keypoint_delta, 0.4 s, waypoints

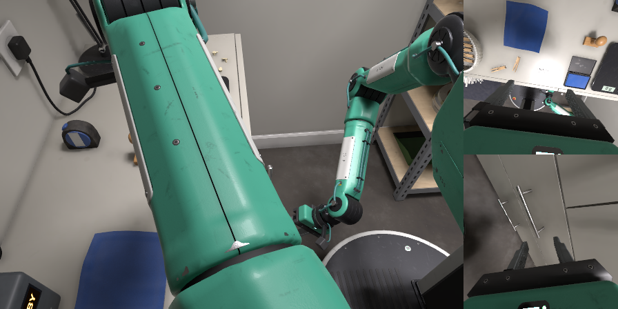R 119 946 453, -67 74 7, -73 -67 12, 53. L -91 359 295, 0 100 0, -4 0 100, 110. Camera 1117, -4 78 63, 100 6 0

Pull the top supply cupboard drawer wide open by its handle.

R504539476488493482497496460 L500500500500500501500500501
